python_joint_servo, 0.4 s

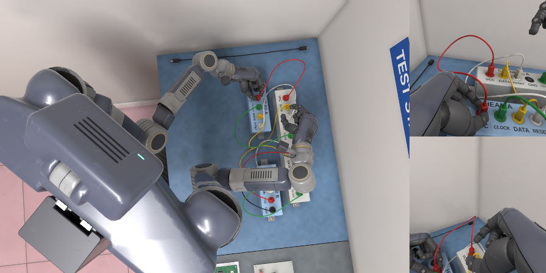R joints -31 14 75 111 46 -91 -20, 460 -239 997, 26 61 -75, 96 -10 26, 12, tips 15 28 124, 15 66 126, 6 44 74, -10 40 66, -21 39 59. L joints -65 32 72 72 31 -67 -30, 478 -123 871, -23 -68 -69, -90 43 -12, 1, tips 18 -37 124, 16 -62 126, 6 -45 62, -11 -43 56, -22 -42 51. Torso joints 646. Base. Camera 148 -143 2012, 9 7 -99, 61 -79 0
right.servo_j([-0.536, 0.251, 1.306, 1.944, 0.806, -1.593, -0.356])
right.gripper.move(0.012)
right.move_thumb(0.015, 0.028, 0.124)
right.move_index(0.015, 0.066, 0.126)
right.move_middle(0.006, 0.044, 0.074)
right.move_ring(-0.010, 0.040, 0.066)
right.move_little(-0.021, 0.039, 0.059)
left.servo_j([-1.131, 0.557, 1.257, 1.251, 0.539, -1.161, -0.527])
left.gripper.move(0.001)
left.move_thumb(0.018, -0.037, 0.124)
left.move_index(0.016, -0.062, 0.126)
left.move_middle(0.006, -0.045, 0.062)
left.move_ring(-0.011, -0.043, 0.056)
left.move_little(-0.022, -0.042, 0.051)
torso.move(0.646)
base.move(0.000, 0.000, 0.000)

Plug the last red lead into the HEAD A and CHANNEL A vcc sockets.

right.servo_j([-0.475, 0.415, 1.093, 1.893, 0.479, -1.587, -0.432])
right.move_thumb(0.014, 0.027, 0.125)
left.servo_j([-1.186, 0.545, 1.248, 1.429, 0.441, -1.208, -0.397])
left.gripper.move(0.011)
left.move_thumb(0.017, -0.029, 0.123)
left.move_index(0.015, -0.067, 0.125)
left.move_middle(0.006, -0.044, 0.068)
left.move_ring(-0.010, -0.040, 0.061)
left.move_little(-0.022, -0.040, 0.056)
